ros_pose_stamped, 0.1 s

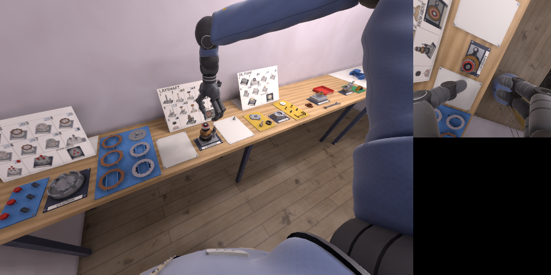R 724 -132 1048, -3 -1 -100, -81 -59 3, 60, tips 0 -42 168, 15 40 169, -15 40 169. Camera 137 -18 1479, 70 -12 -71, -17 -99 0
pose: {position: {x: 0.7243, y: -0.1319, z: 1.0478}, orientation: {x: 0.891, y: -0.453, z: -0.010, w: 0.011}}
gripper: {position: 0.0599}
thumb: {thumb_x: 0.0000, thumb_y: -0.0420, thumb_z: 0.1676}
index: {index_x: 0.0152, index_y: 0.0404, index_z: 0.1689}
middle: {middle_x: -0.0152, middle_y: 0.0405, middle_z: 0.1688}

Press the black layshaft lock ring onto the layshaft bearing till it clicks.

finished: true
